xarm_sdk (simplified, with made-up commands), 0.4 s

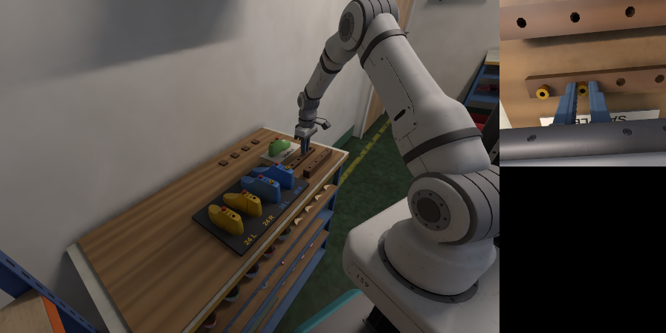R -115 -573 48, 0 0 -100, 94 35 0, 14. Base. Camera 462 78 589, -34 -74 -58, -88 47 -8
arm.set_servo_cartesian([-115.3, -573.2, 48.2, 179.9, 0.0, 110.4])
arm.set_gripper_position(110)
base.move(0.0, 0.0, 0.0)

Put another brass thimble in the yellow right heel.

arm.set_servo_cartesian([-114.9, -572.9, 58.1, 179.9, 0.1, 110.4])
arm.set_gripper_position(0)
base.move(-0.1, 0.0, 0.0)
